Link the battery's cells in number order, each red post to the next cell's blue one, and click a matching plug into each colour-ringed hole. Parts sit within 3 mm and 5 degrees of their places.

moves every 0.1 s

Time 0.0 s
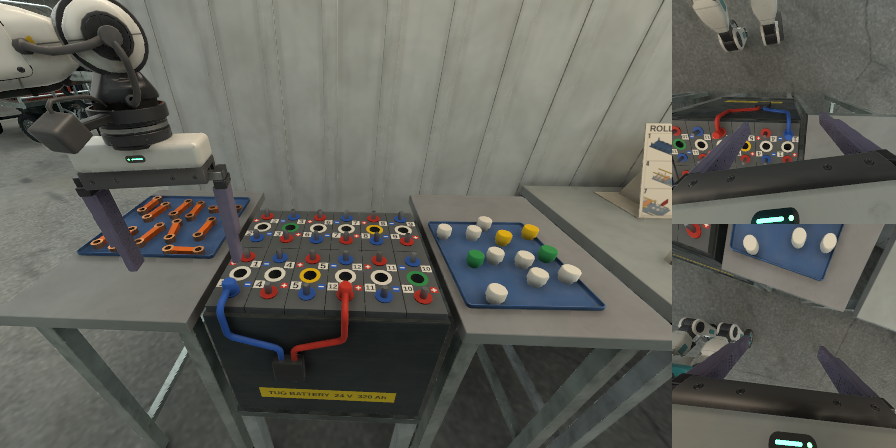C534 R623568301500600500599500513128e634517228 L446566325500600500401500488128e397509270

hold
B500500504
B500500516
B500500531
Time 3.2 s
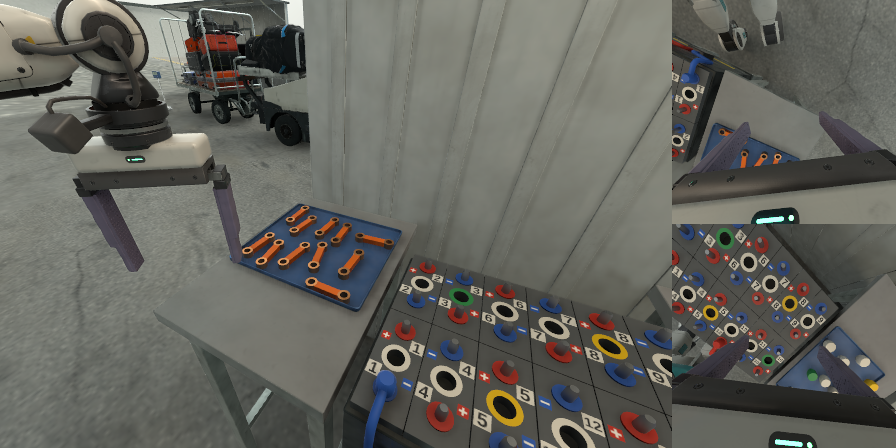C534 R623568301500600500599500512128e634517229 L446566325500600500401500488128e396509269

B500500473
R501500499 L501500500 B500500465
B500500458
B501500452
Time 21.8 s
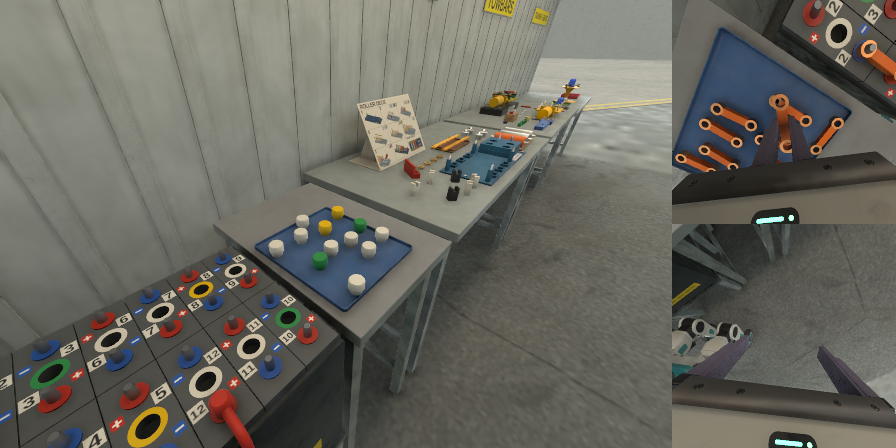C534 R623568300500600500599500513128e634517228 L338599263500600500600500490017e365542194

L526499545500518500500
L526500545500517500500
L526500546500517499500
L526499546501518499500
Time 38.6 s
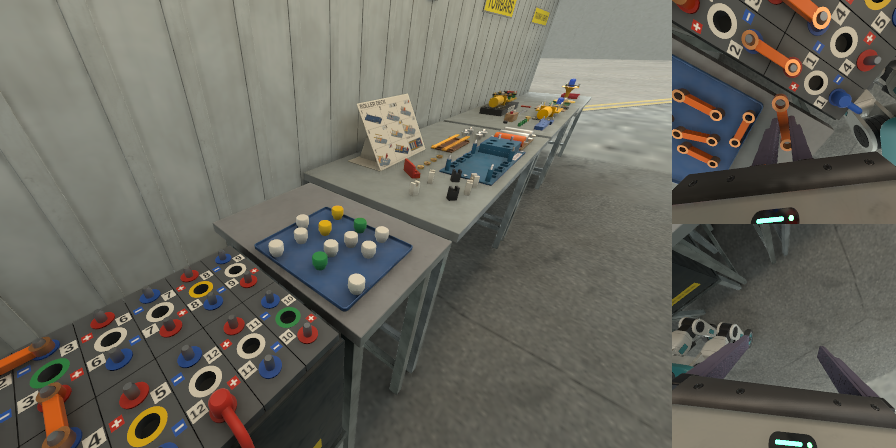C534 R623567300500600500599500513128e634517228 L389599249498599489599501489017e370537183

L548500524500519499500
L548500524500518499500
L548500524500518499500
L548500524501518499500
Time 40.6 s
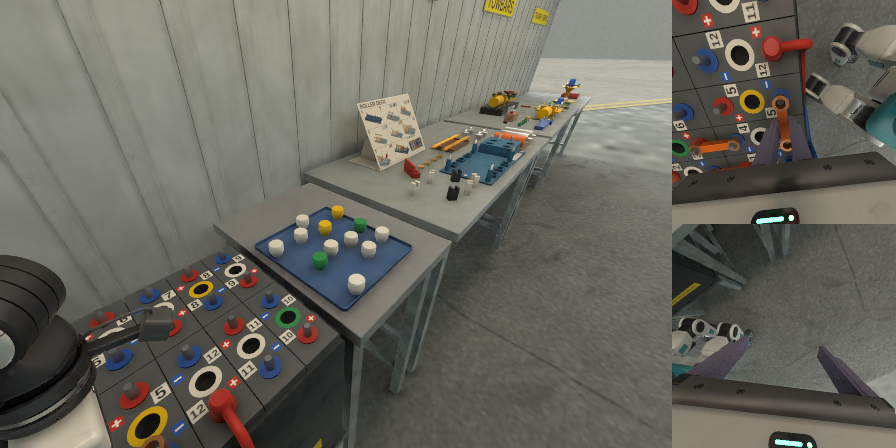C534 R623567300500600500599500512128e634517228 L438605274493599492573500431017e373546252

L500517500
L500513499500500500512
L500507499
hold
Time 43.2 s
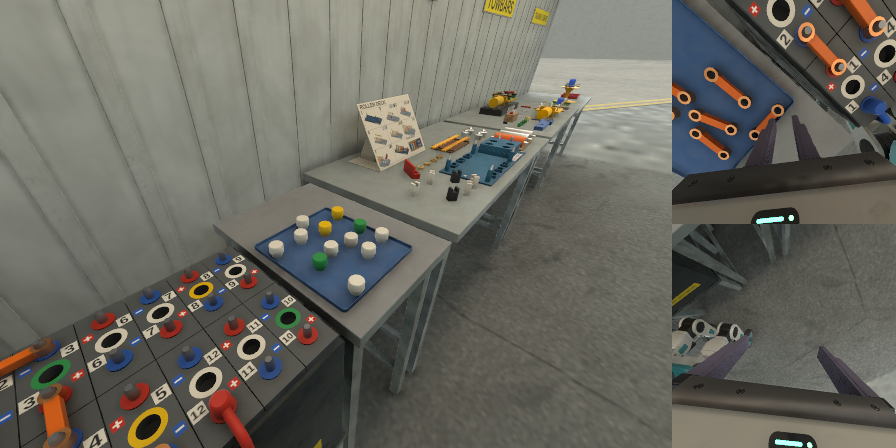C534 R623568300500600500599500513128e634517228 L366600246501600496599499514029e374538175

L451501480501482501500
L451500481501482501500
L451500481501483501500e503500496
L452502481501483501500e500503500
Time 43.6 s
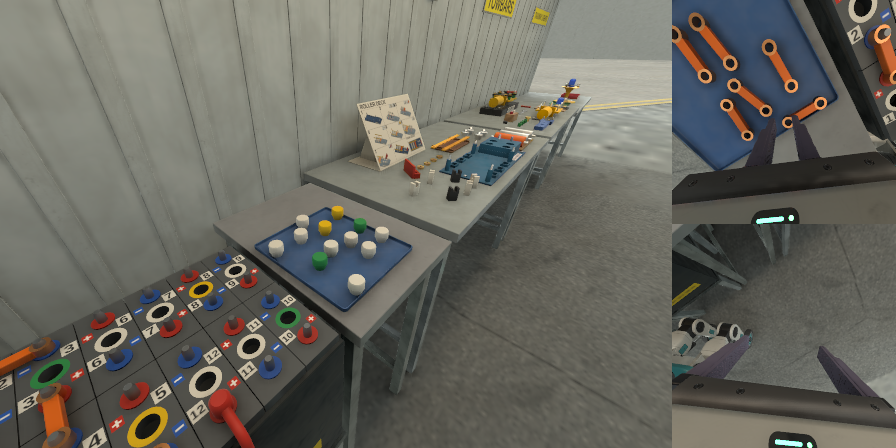C534 R623567301500600500599500513128e634517228 L345600237502600498592499540029e376536171

L452504481501483502500e498502503
L455508483501484502500e498500503
L461511485500486501500e496501506
L470509489500489501500
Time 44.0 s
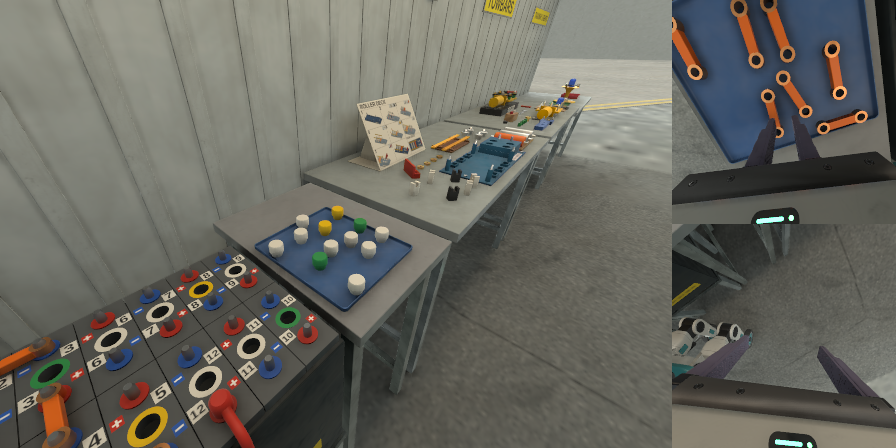C534 R623567300500600500599500512128e634517228 L327604230502600500580499560029e375538173

L479507493500492502500
L490506497
L497506499500499501500
hold
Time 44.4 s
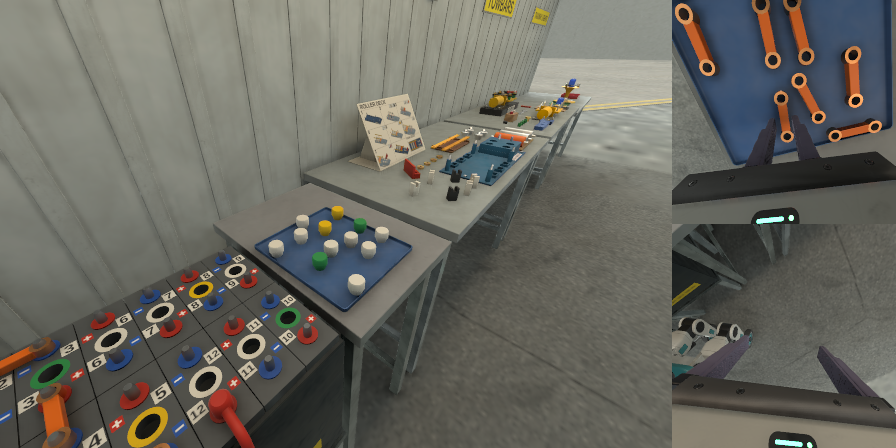C534 R623568300500600500599500513128e634517228 L323606229500600500577500564029e374538174

hold
hold
L500515501
L500528501500500500471
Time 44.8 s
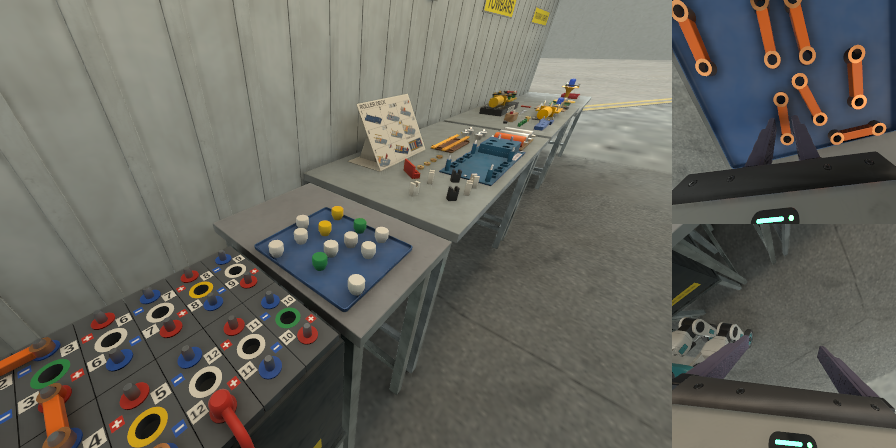C534 R623568300500600500599500513128e633517228 L323611229500600500577500564029e374538174

L500523501
L500509500
L501502500
hold
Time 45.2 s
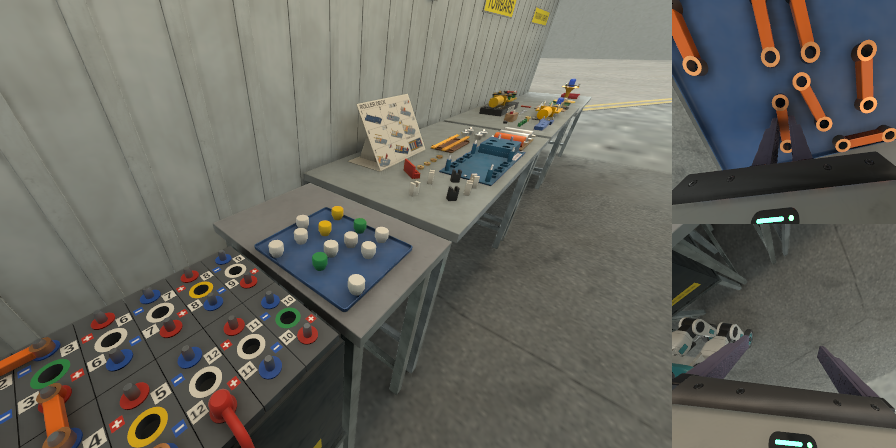C534 R623568300500600500599500512128e634517228 L323615229500600500577500564017e374538175

hold
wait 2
L500491500e501504498
L501481501e502502497
L506470506500499500500
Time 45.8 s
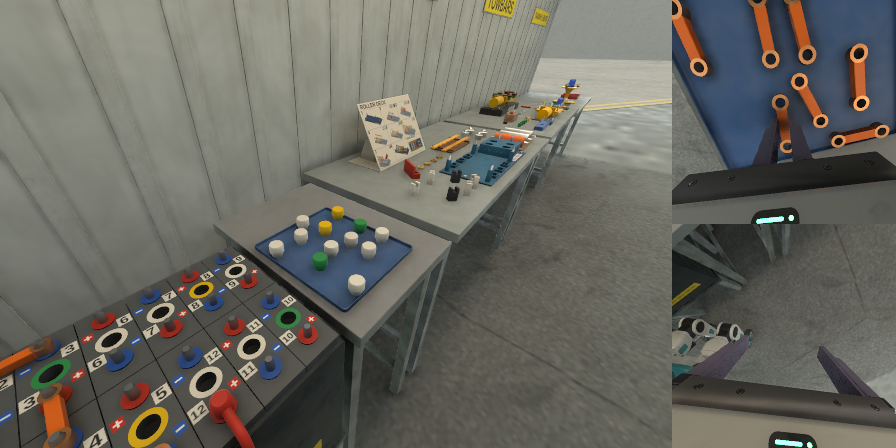C534 R623568300500600500599500513128e634517228 L323610229500600500577500564017e374539174

L514465512
L526472522500499500500
L535484530
L539494534500498500500e496502507
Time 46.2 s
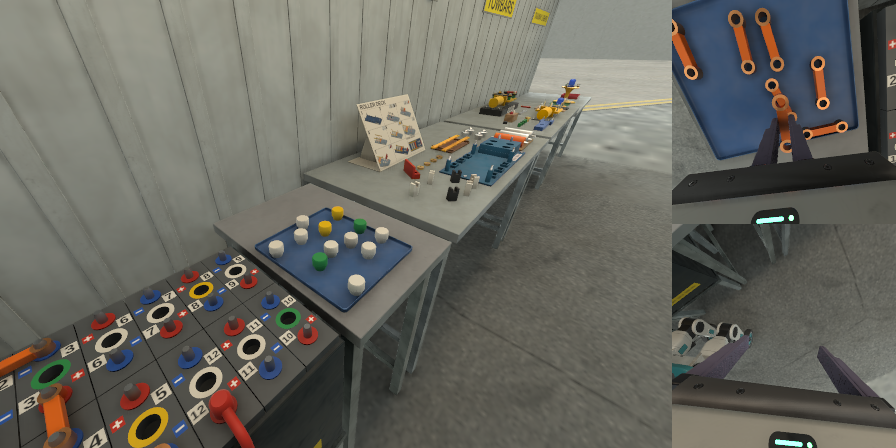C534 R623568300500600500599500513128e634517228 L335599240499600500576501565017e374537174

L540499535500498499500e493503512
L541500535e492503514
L540499535501499499500e491502517
L541500534501498499500e490503521
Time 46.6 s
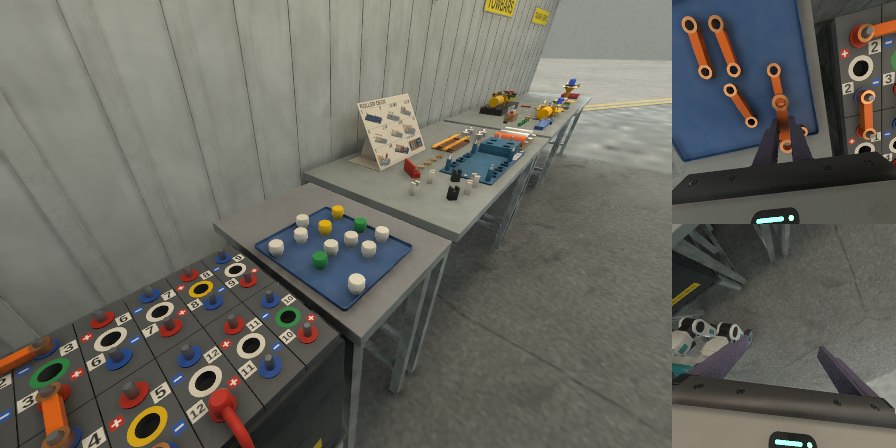C534 R623567300500600500599500512128e634517228 L353599254500600500574500567017e371537180

L541499535e489503525
L540500535500499500500
L540500534500498500500
L540500534
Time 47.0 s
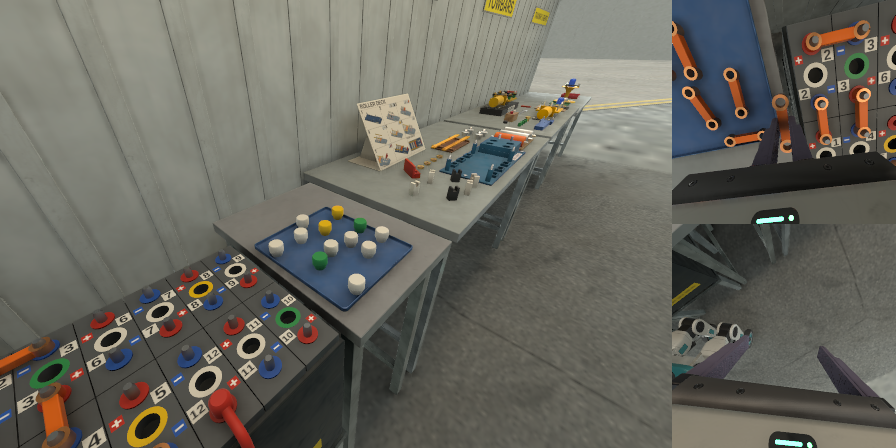C534 R623567300500600500599500512128e634517228 L371599269499600500573501569017e366539193

L540500534500498499500
L540500535
L541499535
L541499534501499500500
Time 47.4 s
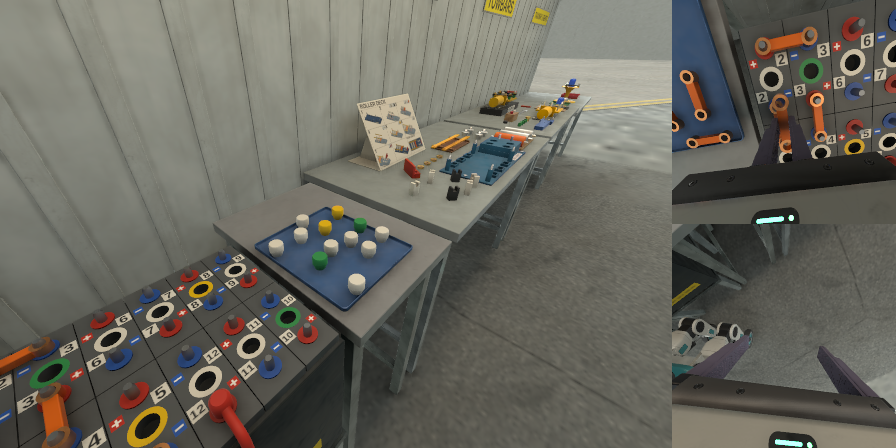C534 R623567300500600500599500513128e634517228 L389599284500600499572501570017e363541212

L540500534501498500500
L540500535e505503550
L539500534500498499500e509500549
L537499532e513501547
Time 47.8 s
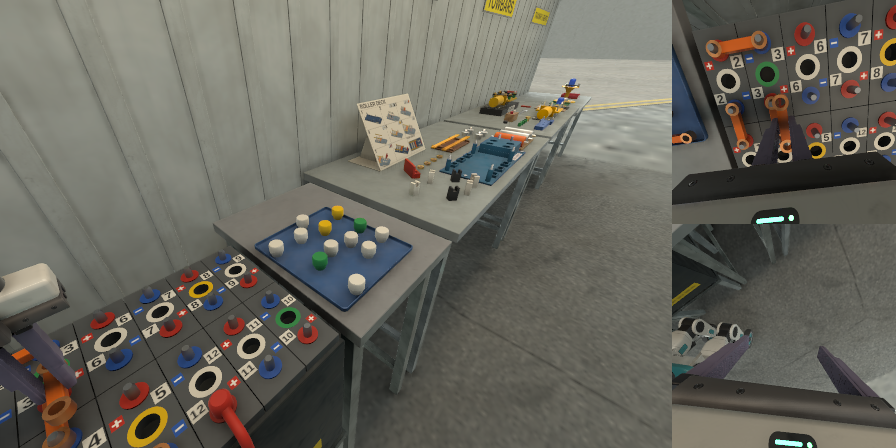C534 R623567300500600500599500512128e634517228 L406599299500600499569500572017e365543234

L534500528
L526500522501499500500
L517501515
L509503508
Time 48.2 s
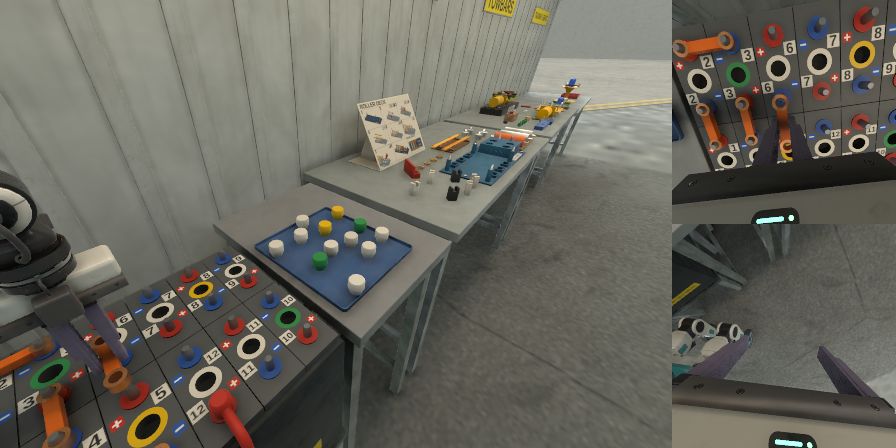C534 R623568300500600500599500513128e634517228 L416600307500600500569500573017e371544248

L503505503
L500503500
hold
hold
hold
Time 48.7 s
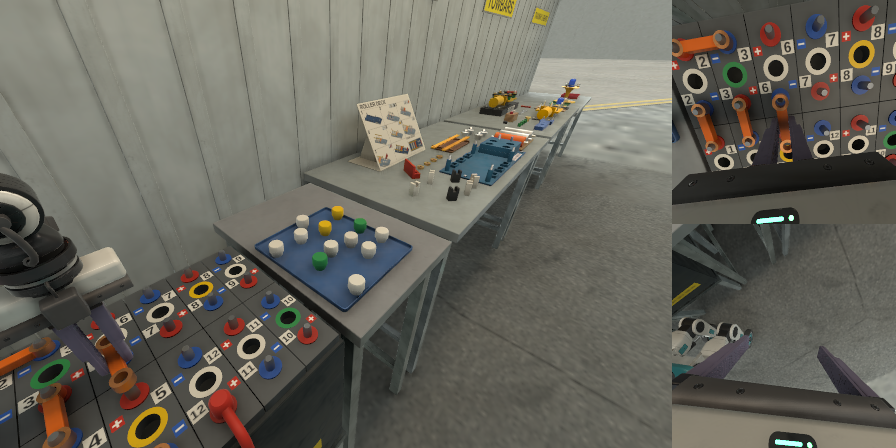C534 R623568300500600500599500512128e634517228 L416601308500600500569500573017e371545249

L499504500
L498509500
L498514500
L499517500
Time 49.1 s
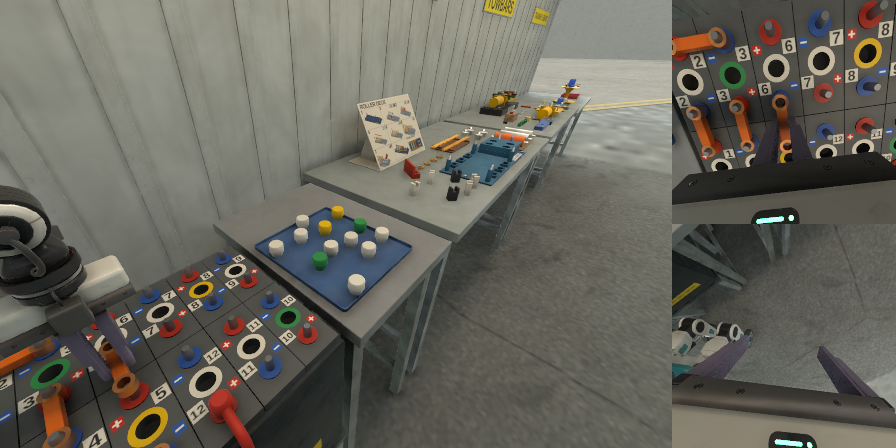C534 R623568300500600500599500513128e634517228 L416606308500600500569500573017e371546248

L500516500
L500514500500500500512
hold
L500502499
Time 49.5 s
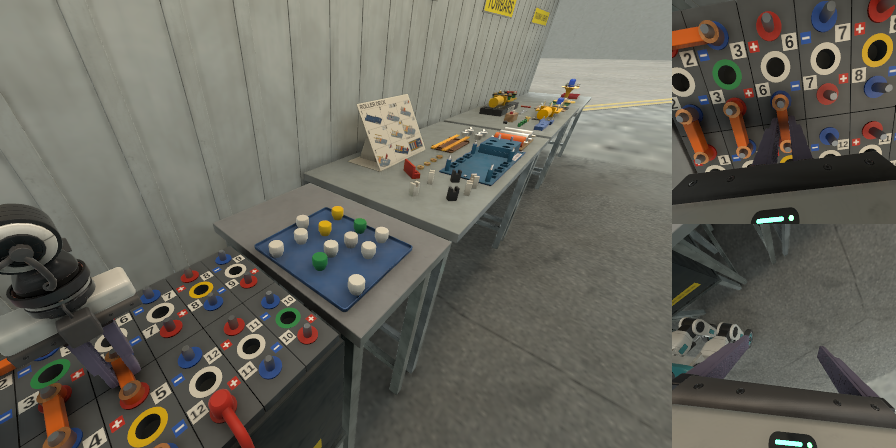C534 R623568300500600500599500512128e634517228 L416610308500600500569500573025e371548248

hold
hold
hold
L500490501
L498481500
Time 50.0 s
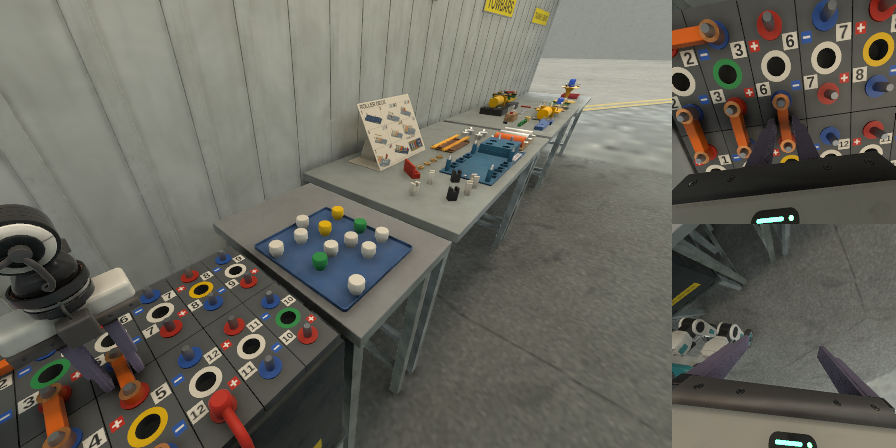C534 R623568300500600500599500513128e634517228 L416609308500600500569500573029e371548248

L486477494
L471479487500501501500
L459487482501501501500
L452495479
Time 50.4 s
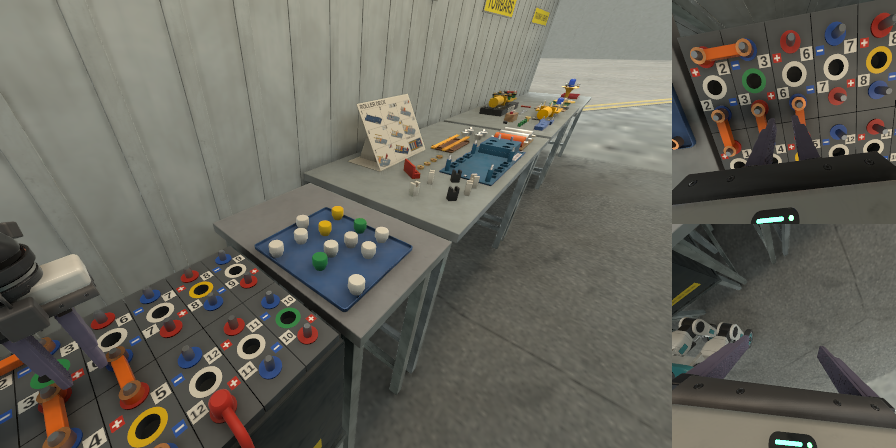C534 R623568300500600500599500512128e634517228 L405601303499600501569500572029e367545239

L450499478500501501500
L450500478500501501500
L451500478501501501500
L450500478501501502500
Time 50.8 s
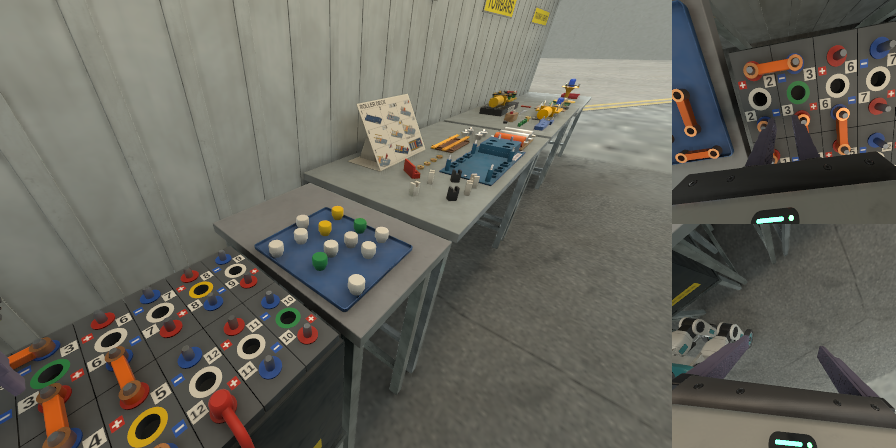C534 R623568300500600500599500512128e634517228 L383600293499600502570499571029e363543220

L450500479
L450500479501501501500
L450500478501501501500
L450500478
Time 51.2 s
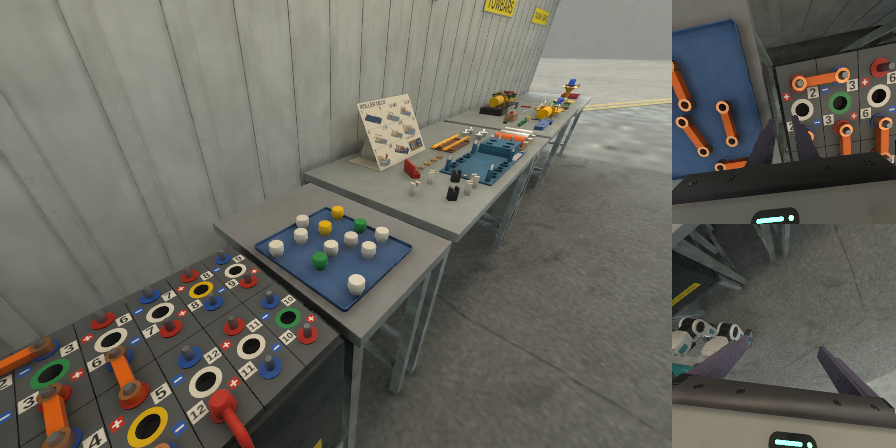C534 R623568300500600500599500512128e634517228 L361600284497600504571499570029e363541207

L451500478501501502500
L450500479e501500484
L450500479e502502489
L450500478501501502500e500501493
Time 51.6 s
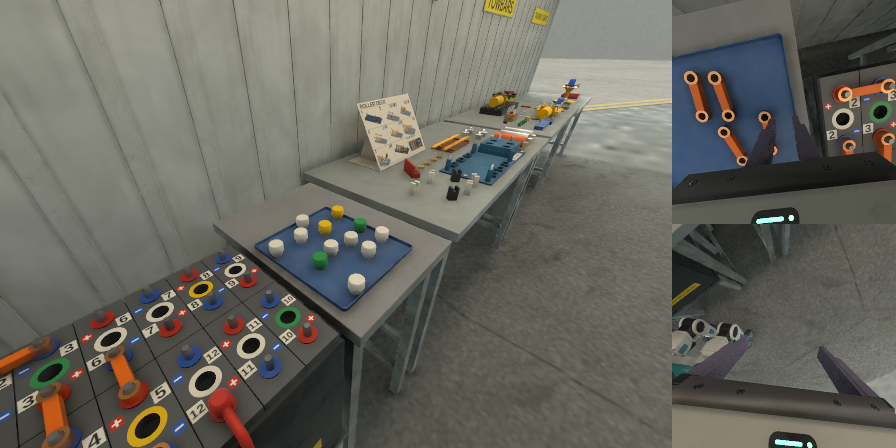C534 R623567300500600500599500512128e634517228 L339600275496600505572499569029e364540200

L450500478
L450500478
L450501479501501502500
L451503480
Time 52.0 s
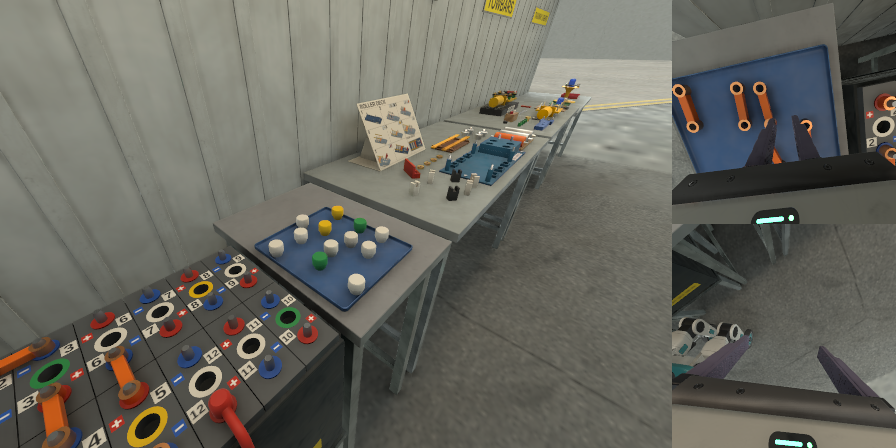C534 R623567300500600500599500512128e634517228 L317600266495600506573499568029e364540200

L454506481
L460509483500501502500
L469509487
L479507492
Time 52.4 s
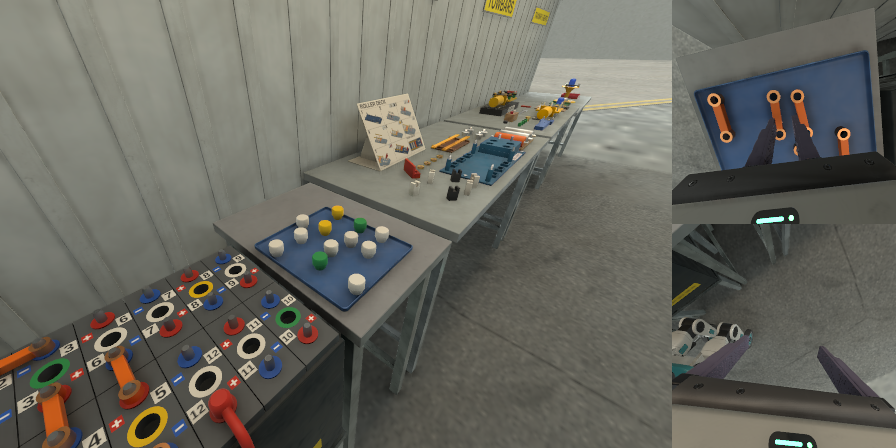C534 R623567300500600500599500513128e634517228 L300603258494600507574500568029e363541207

L489506497
L496506500501500501500
hold
hold
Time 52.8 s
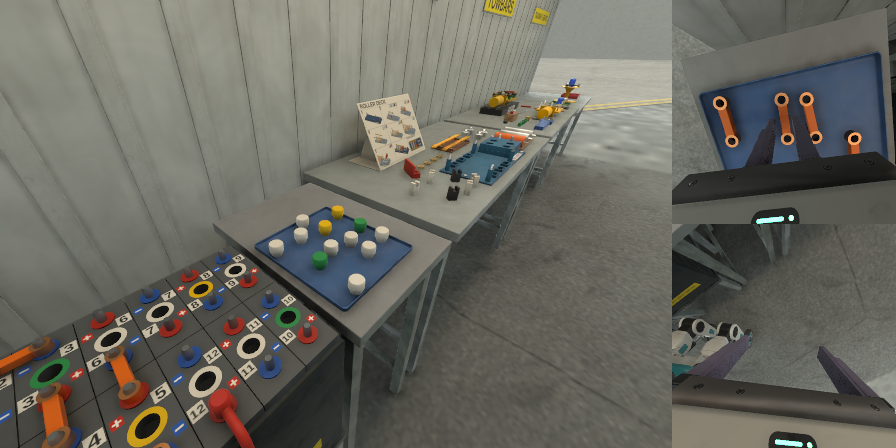C534 R623567300500600500599500512128e634517228 L297606257493599508574500568029e363541208

hold
hold
L501515499
L501529499499500500470
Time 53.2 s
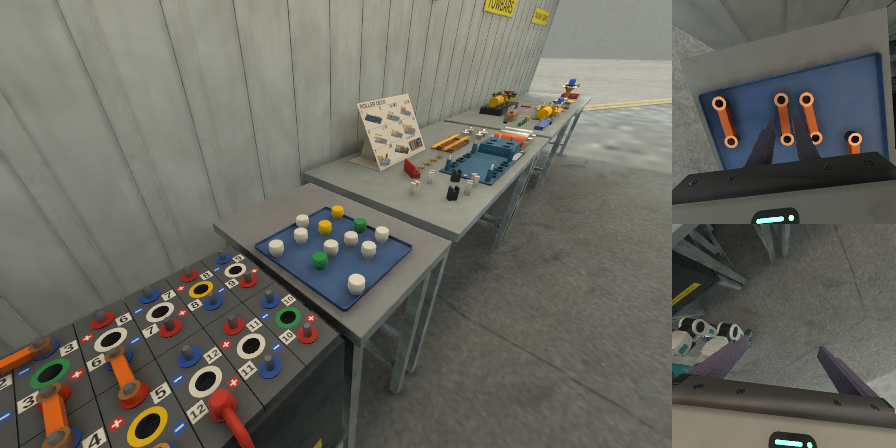C534 R623567300500600500599500512128e633517228 L297608257493599508574500568029e363541208

L501523500
L500510501
L500502500
hold
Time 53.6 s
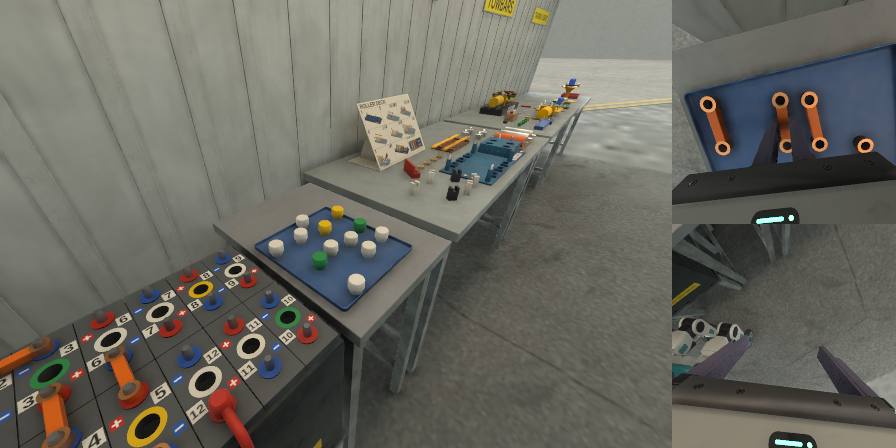C534 R623567300500600500599500512128e633517228 L297614257493599507574500568017e363542208

hold
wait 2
L500492500
L501482501500499500500
L506470505500494500500
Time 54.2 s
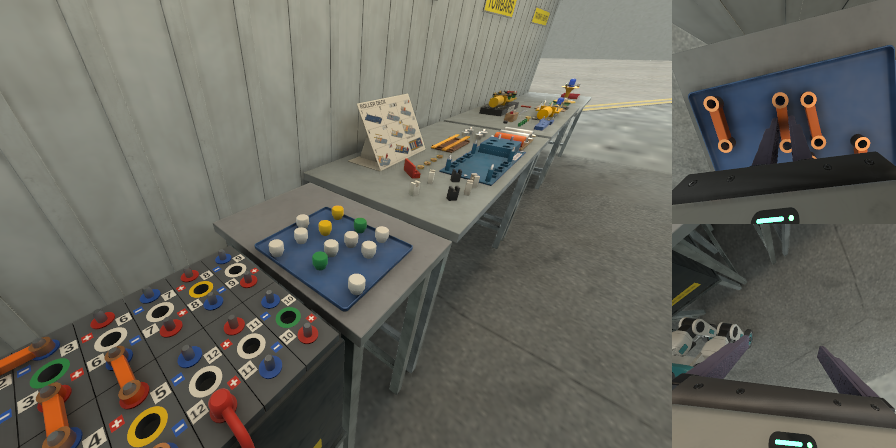C534 R623567300500600500599500513128e634517228 L298611257493599507573500568017e363541208

L514465512500489500500
L525473522500485500500
L533484530500482500500
L537493533500482500500
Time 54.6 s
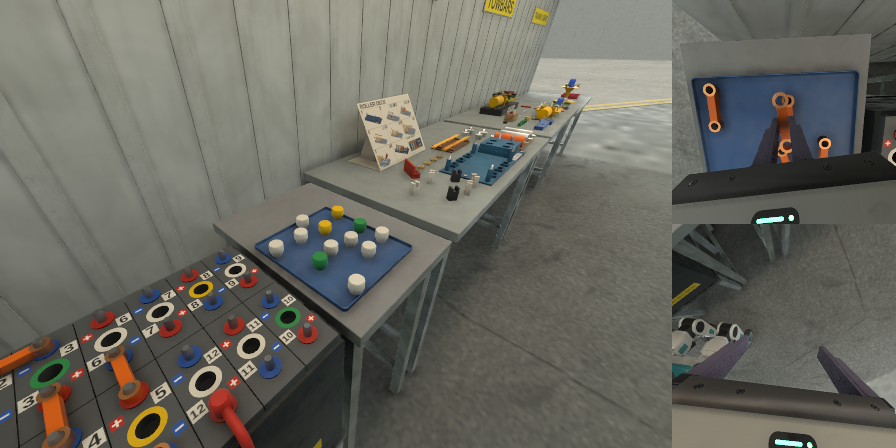C534 R623567300500600500599500512128e634517228 L307599266491599505557501582017e363540206

L538498534501482499500
L539501534501482499500
L539501534500482499500
L539500534500481500500
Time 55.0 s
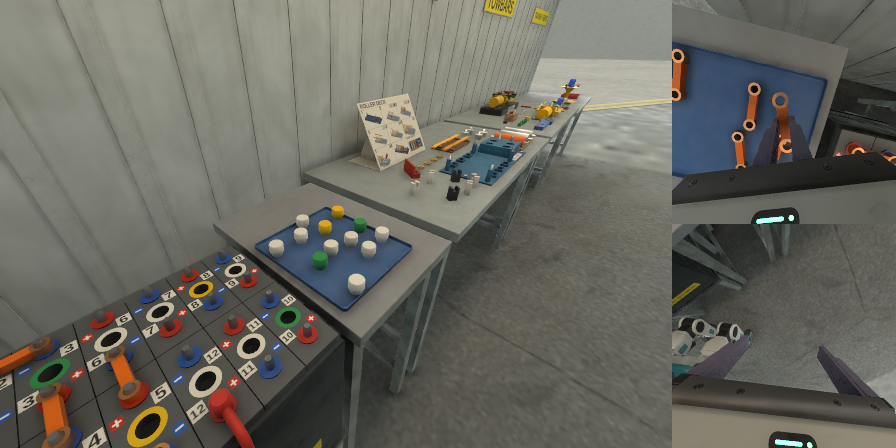C534 R623567300500600500599500513128e634517228 L324599280490599503534500594017e363541211

L539499534500481500500
L538499534500482499500e500502525
Re500499499 L538500534501482499500e502500528
L539500534501482500500
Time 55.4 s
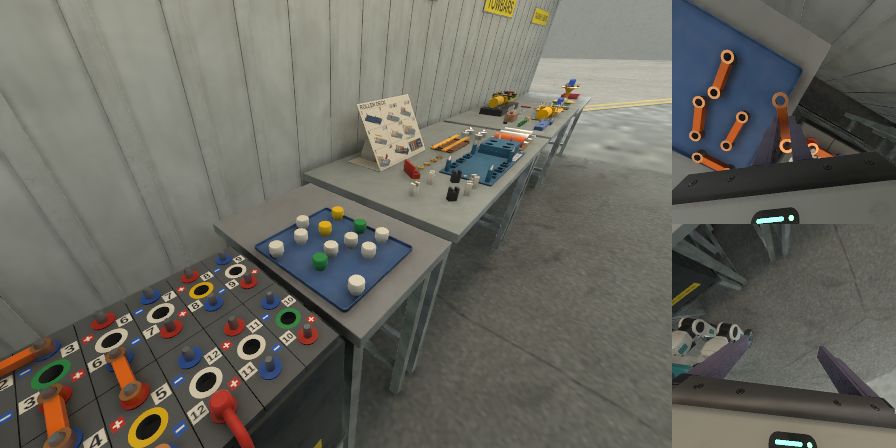C534 R623568300500600500599500512128e634517228 L341600295490599501507500600017e363543222

L539499534500482500500
L539499534500482499500
L538500534500482499500
L538500534500482500500
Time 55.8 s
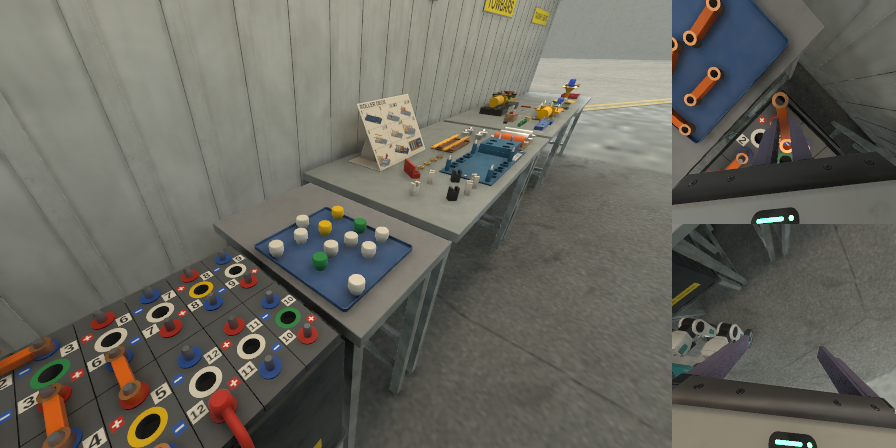C534 R623568300500600500599500512128e634517228 L358599310490599498480500598017e366544237

L538500534500482500500
L538500534501482500500e516498538
L538500534501481500500
L539499534501481500500
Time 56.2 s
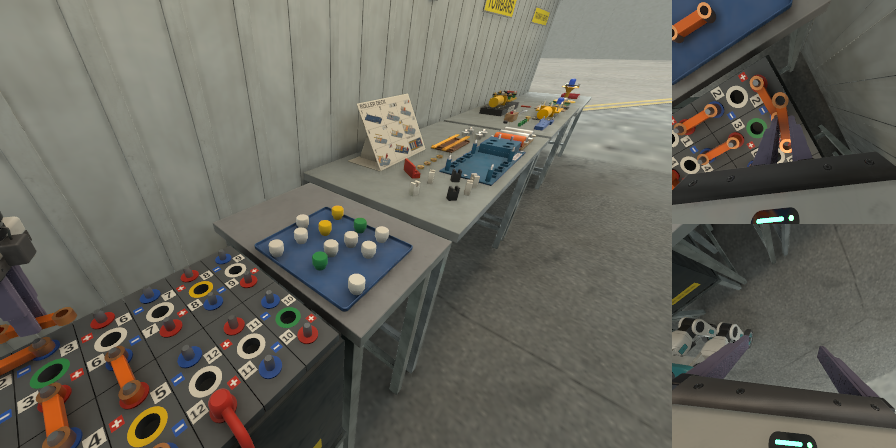C534 R623567300500600500599500512128e634517228 L375599325491599495453500589017e374544254

L538499533500482500500
L536499531500484500500
L532500528500485500500
L524501522501489500500
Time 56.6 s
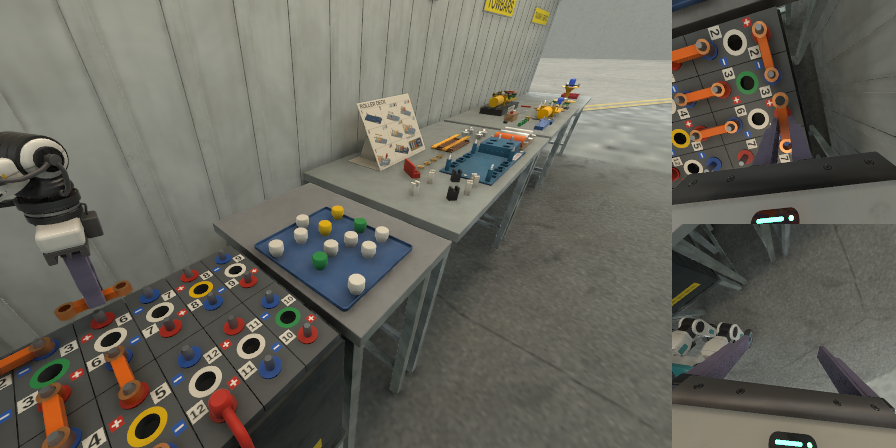C534 R623567300500600500599500512128e634517228 L391599338493599492433501574017e386544269

L516501515501492500500
L508503507
L503505502
L500504500500500500500
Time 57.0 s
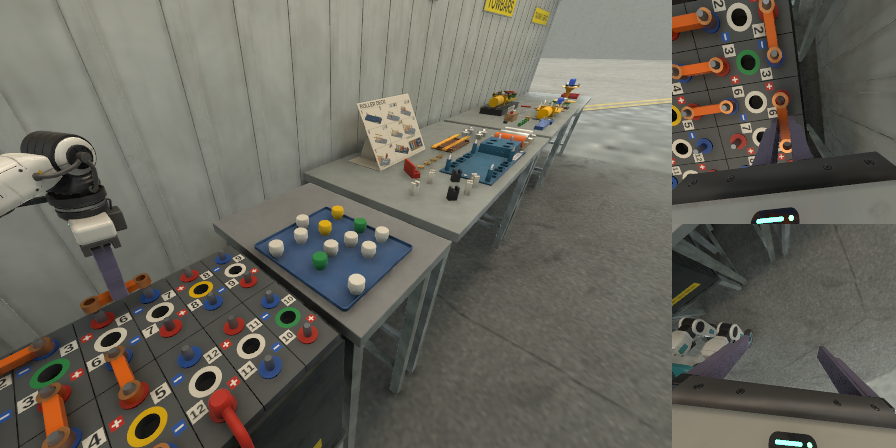C534 R623567300500600500599500513128e634517228 L395600342493599493428500569017e390544273

hold
hold
hold
L499503500
L499507500
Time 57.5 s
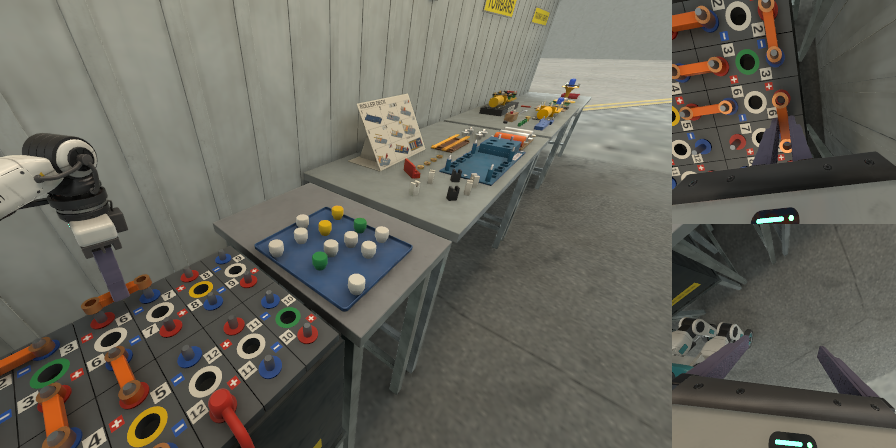C534 R623567300500600500599500512128e634517228 L395601342493599493428500569017e390544273

L499513500500499500500
L500516500
L500516500
L500514500500500500512
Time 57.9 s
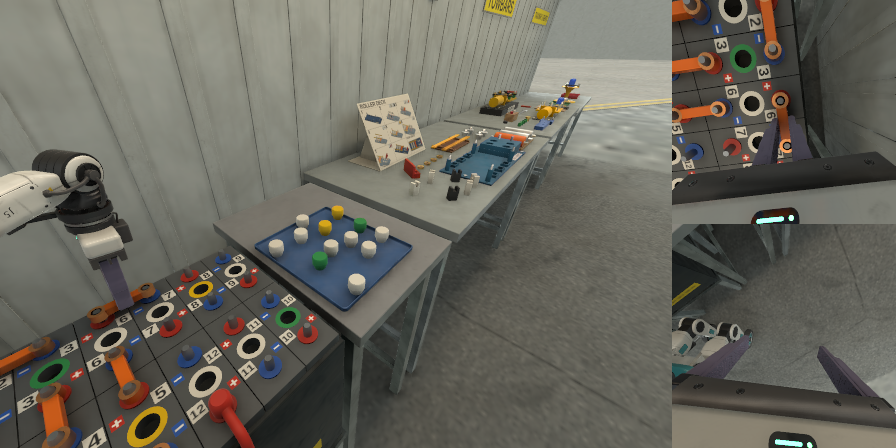C534 R623567300500600500599500513128e634517228 L395608342493599492427500568017e390547273

L500507500
L500502500
hold
hold
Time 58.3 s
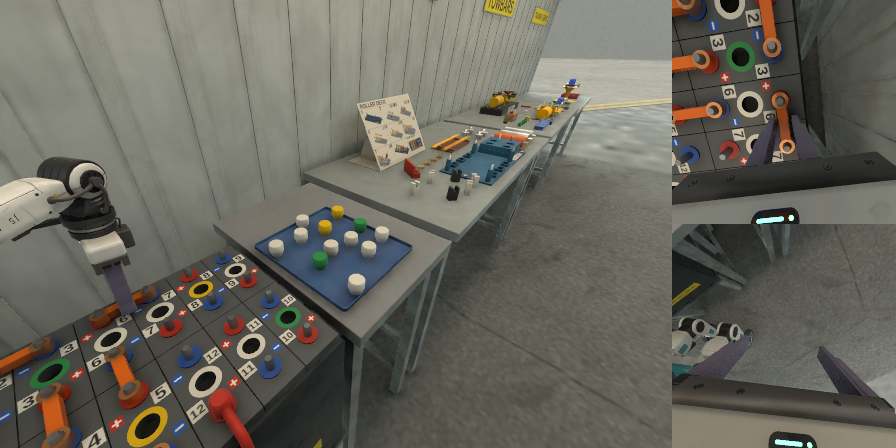C534 R623567300500600500599500513128e634517228 L395610342493599492427500568029e390548273

hold
L500490500
L498481498500501500500
L490477490500506500500
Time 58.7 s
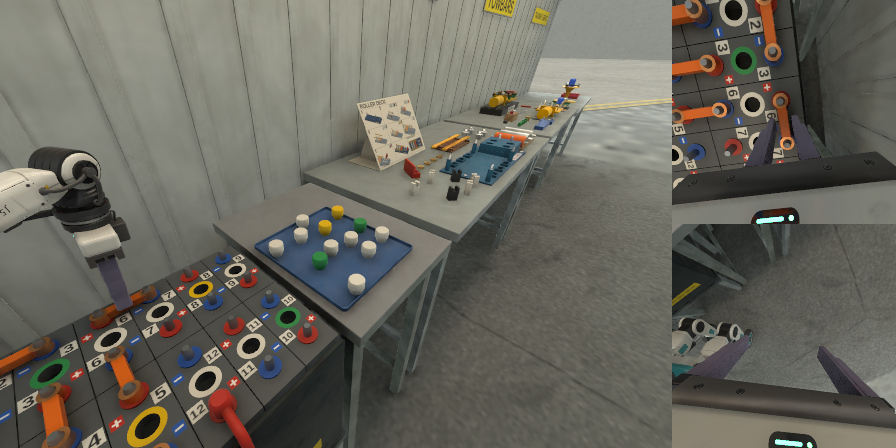C534 R623567300500600500599500512128e633517228 L394605341493599493428500570029e389546272

L479480481500512500500
L470487473501516499500
L466494469501518499500
L464499467500518499500
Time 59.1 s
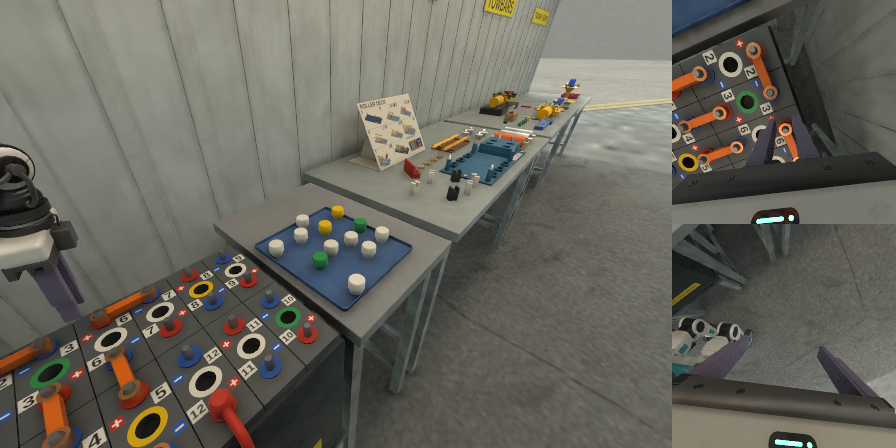C534 R623567300500600500599500512128e634517228 L381600330492600496447499585029e378545261

L464500467500518499500
L464500467500518499500
L463500467500518499500
L464500468500518498500
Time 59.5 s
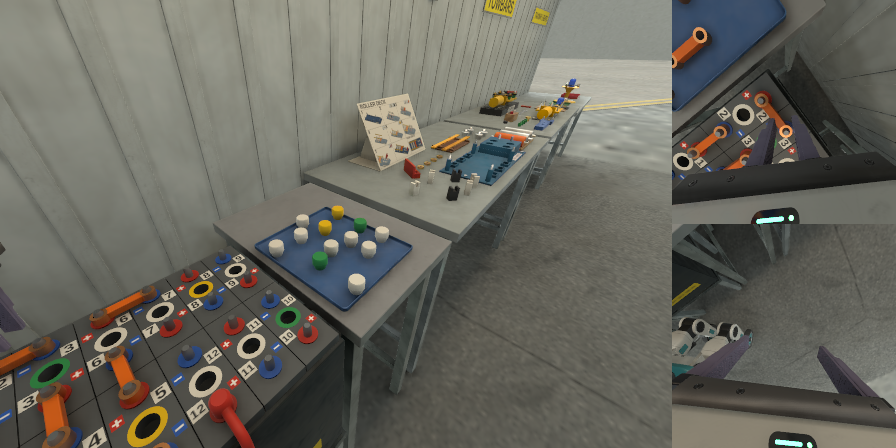C534 R623567300500600500599500512128e634517228 L365600315493600499472500596029e369544244

L464500467500519498500
L464500467500519499500
L463500468500518499500
L464500468499518499500
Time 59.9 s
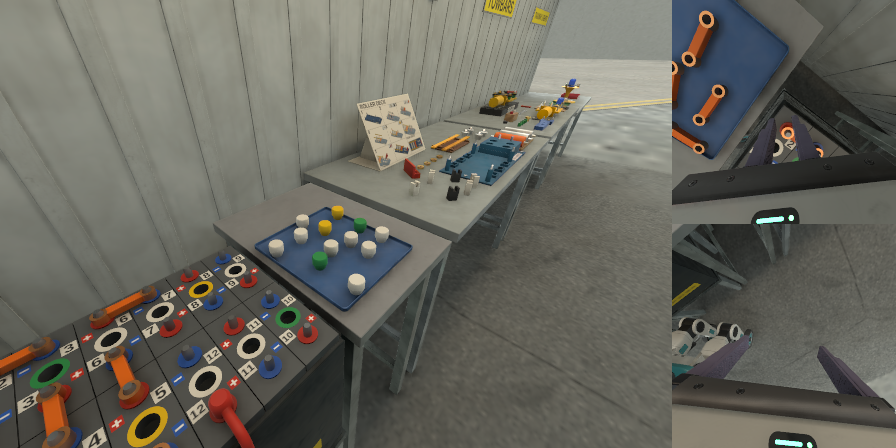C534 R623567300500600500599500513128e634517228 L349600301496600500499500600029e364544229

L464500467499518499500
L464500467500519499500
L463500467500519499500
L464500467499518499500
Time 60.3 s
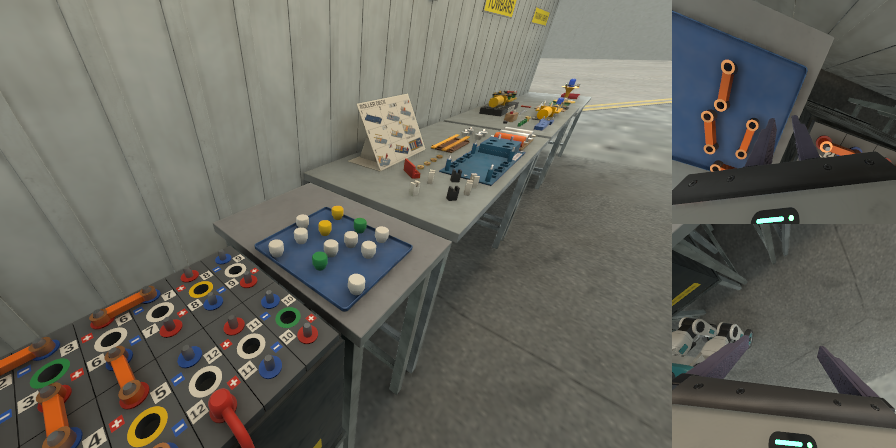C534 R623567300500600500599500513128e634517228 L333600287498600501527500596029e363542218

L464500468499518499500
L464502468499519500500
L464505468500519500500
L467507470500517499500
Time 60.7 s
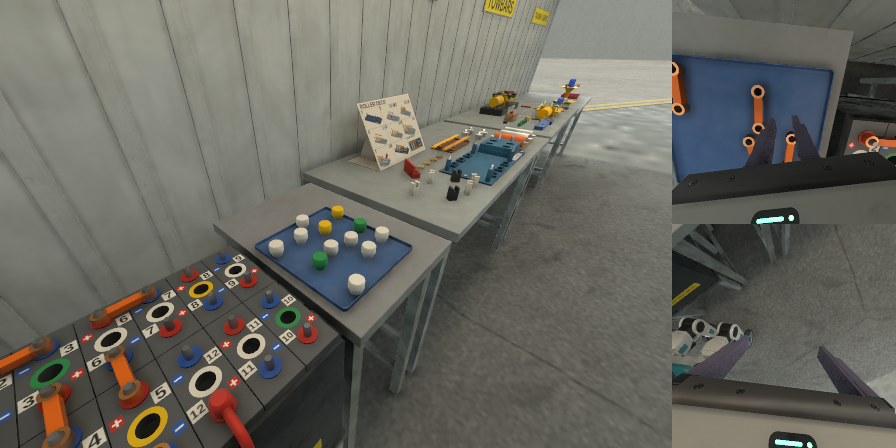C534 R623567300500600500599500513128e634517228 L317601273499600501552500585029e363542213

L470509473499515500500
L477509480499512500500
L485507486499509500500
L493505494
